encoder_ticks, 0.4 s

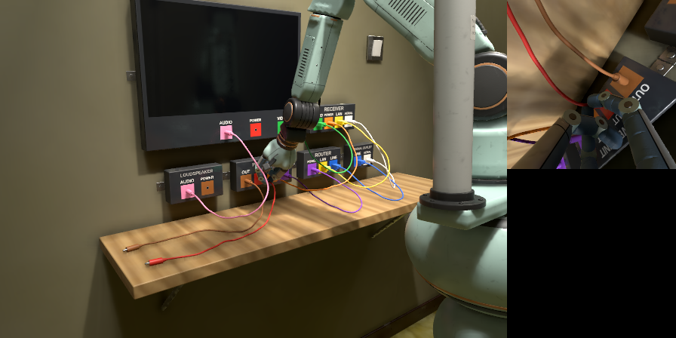R joints -18 36 124 33 -22 -16, 516 127 893, 59 0 -81, 81 0 59, 14, tips 0 28 102, 8 -3 141, -8 -2 141. Torso joints 312. Base. Camera -368 763 1171, 81 -54 -22, -56 -83 -1
1840,2457,3458,2420,1793,1861,14,0,28,102,8,-3,141,-8,-2,141,312,0,0,2048

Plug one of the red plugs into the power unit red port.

1841,2461,3452,2422,1793,1860,17,0,29,102,-9,-3,132,11,-3,130,312,0,0,2048
